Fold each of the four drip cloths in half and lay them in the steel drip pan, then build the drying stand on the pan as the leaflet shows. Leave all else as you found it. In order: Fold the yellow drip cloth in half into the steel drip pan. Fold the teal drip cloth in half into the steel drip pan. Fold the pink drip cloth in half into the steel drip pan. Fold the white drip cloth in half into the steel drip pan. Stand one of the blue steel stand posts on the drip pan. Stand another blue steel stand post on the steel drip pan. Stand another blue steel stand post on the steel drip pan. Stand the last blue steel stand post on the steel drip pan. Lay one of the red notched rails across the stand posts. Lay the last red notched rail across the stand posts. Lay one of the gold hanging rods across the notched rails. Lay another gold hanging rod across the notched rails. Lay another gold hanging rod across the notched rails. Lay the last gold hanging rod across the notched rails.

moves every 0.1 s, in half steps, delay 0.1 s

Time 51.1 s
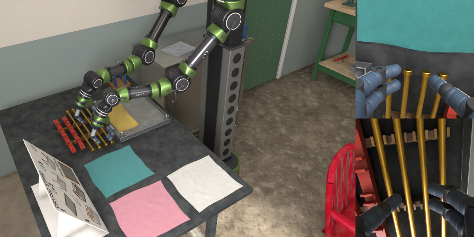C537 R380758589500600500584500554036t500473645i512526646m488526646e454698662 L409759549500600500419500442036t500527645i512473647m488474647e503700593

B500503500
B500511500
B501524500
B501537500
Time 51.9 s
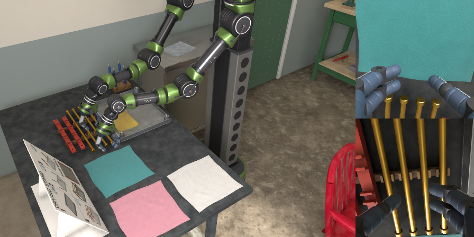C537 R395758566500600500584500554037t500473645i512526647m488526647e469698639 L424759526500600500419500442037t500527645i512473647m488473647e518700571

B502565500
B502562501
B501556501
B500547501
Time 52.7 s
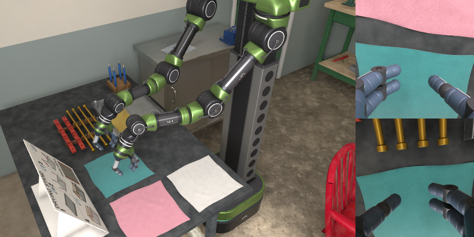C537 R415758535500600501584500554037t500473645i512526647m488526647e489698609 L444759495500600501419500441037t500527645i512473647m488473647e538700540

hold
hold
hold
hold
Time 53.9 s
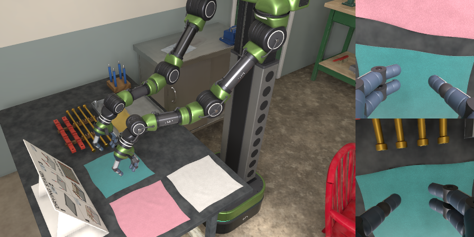C537 R415758536500600500584500554037t500473645i512526647m488526647e489698609 L444759496500600500419500441037t500527645i512473647m488473647e538700540

R503522503500498500500 L502520501
R503536503 L502534501
R503544503 L502542501
R502548501500498500500 L504548501
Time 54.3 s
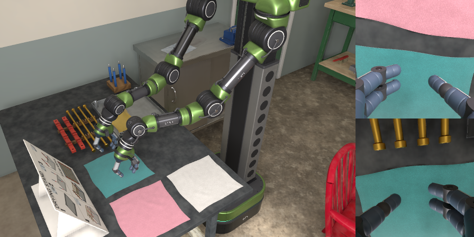C537 R415762536500600500584500555037t500473645i512526647m488526647e489698608 L444763496500600500419500441037t500527645i512473647m488473647e538700540

R502548501498496501500 L504548501
R502544501 L504544501
R503538503 L502536501
R503526503 L502526501
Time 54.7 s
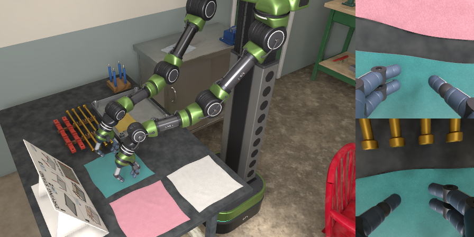C537 R415771536500600500583500556037t500473645i512526647m488526647e488697608 L444771495500600500419501441037t500527645i512473647m488473647e537699540

R501518504 L502516499
R501510502 L502510501
R502508501 L502508501
R502508501 L502508501
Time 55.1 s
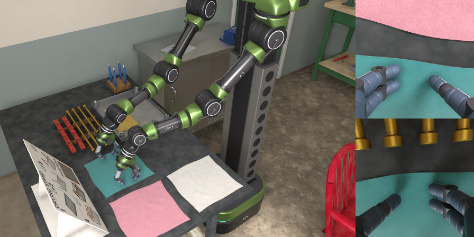C537 R415774536500600500583500556037t500473645i512526647m488526647e487696607 L444774495500600500419500441037t500527645i512473647m488473647e536698539

R503508503 L502508501
hold
Li500501500
hold
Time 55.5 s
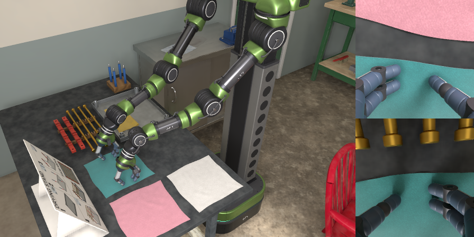C537 R415775536500600500583500556036t500473645i512526646m488526646e487696607 L444775495500600500419500441036t500527645i512473646m488474647e536697539

hold
hold
Rt500504500i500495500m500495500 Lt500495500i500505500m500505500
hold
Lt500495500
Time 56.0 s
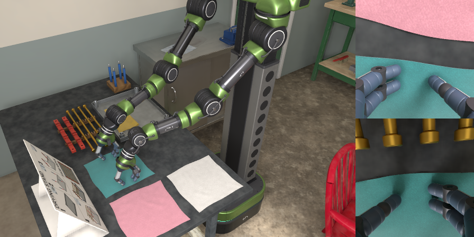C537 R415775536500600500583500556033t500475645i512525647m488525647e487696607 L444775495500600501419501441032t500524646i512474646m488475647e535697539

Rt500504500i500495500m500495500 Lt500495500i500505500m500505500
Rt500504501i500495500m500495500 Lt500495500i500505500m500506500
Ri500495500m500494500 Lt500495500
Rt500504500i500494499 Lt500495500i500506500m500501500
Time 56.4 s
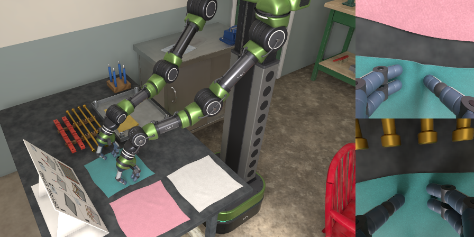C537 R415774536500600500583500556027t500479646i512524647m488524647e487696607 L445774496500600501419501441025t500519646i512477647m488476647e535697539

Rt500506500m500498500 Lt500495500i500506500
Rt500506499i500494499 Lt500495500i500506500
Rt500505500i500495500m500498499 Lt500495500i500502500
Rt500505500 Lt500495500i500502499
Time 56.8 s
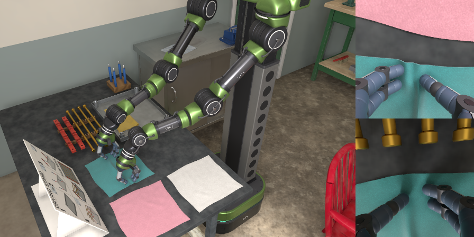C537 R415774536501600500582500557019t500485645i512517646m488525647e487695607 L444774496501600501419501441020t500514646i512477647m488475647e535697539

R501506502t500505500i500496500m500498499 Lt500494500
Rt500505500i500495500m500499500 Lt500494499i500502499
Rt500505500 Lt500494499m500502499
Rt500505500i500499500m500499500 Lt500494497i500504499m500506498
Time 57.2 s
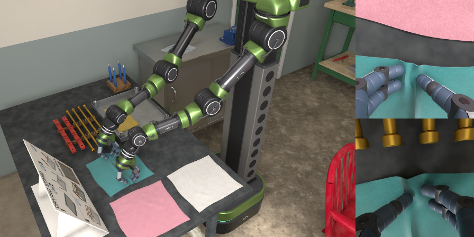C537 R415775536500600500583500556013t500490646i512516647m488525647e487696607 L444774495500600500419500441015t500509646i512477647m488475647e535697539

Rt500505500 L502506501t500487493i500512497m500513496
Rt500506500 Lt500479488i500519494m500519494
Rt500506500 Lt500481488i500520493m500518494
Rt500505498i500495499m500495499 Lt500486492
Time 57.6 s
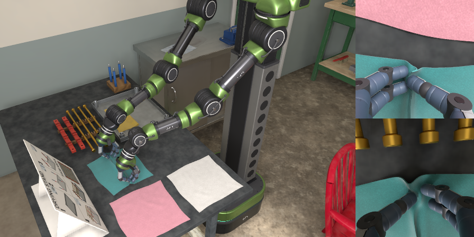C537 R415774536500600500583500556008t500496646i512517647m488525647e487696607 L444775495500600500419500441000t500497639i512485645m488486644e535697539

Rt500514491i500486495m500486496 Li500515495
Rt500521486i500478492m500480494
Rt500520486i500478491m500481493 Lm500513495
Rt500515490m500486495 Lt500488493i500515494
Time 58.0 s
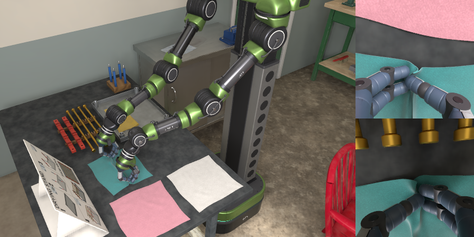C537 R415775536500600500583500556000t500506640i512510645m488515644e487696607 L444775495500600500419500441000t500496640i512485645m488486644e535697539

Ri500484493
Lm500514495
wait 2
R501494502 L504496501t500487493i500516494
R502488501 L504488501
R502478501 L504480501
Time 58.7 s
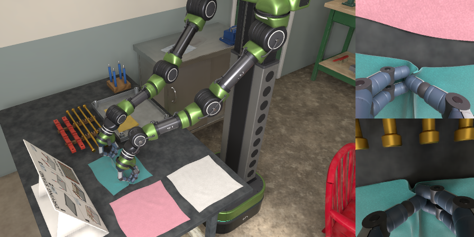C537 R415775536500600500583500556000t500506640i512509645m488515644e487696607 L444774495500600500419500441000t500496640i512485645m488487644e536698539

R505470503t500513492 L505472503t500487492i500517493m500513495
R506466505 L505466503m500512495
R506466505 L505464503t500488493i500517493
R503470503i500485493m500487495 L502468501
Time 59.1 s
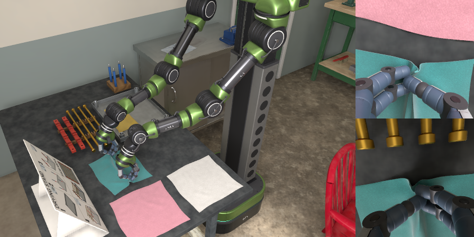C537 R416769536500600500583500557000t500506640i512509645m488515645e489698609 L445769496500600500419500441000t500494639i512485646m488490644e538700540

R503474503 L502476501
R501482502 L502484501
Lt500488492i500518492m500512495
hold
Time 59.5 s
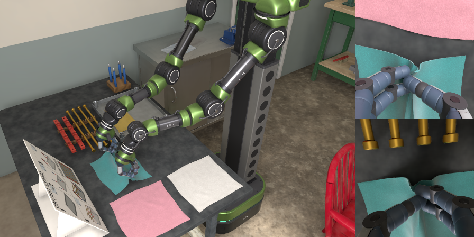C537 R415767536500600500583500556000t500506640i512509645m488515645e489699609 L445767496500600500419500441000t500494640i512485646m488490644e538700540

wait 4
R503498503
hold
hold
hold
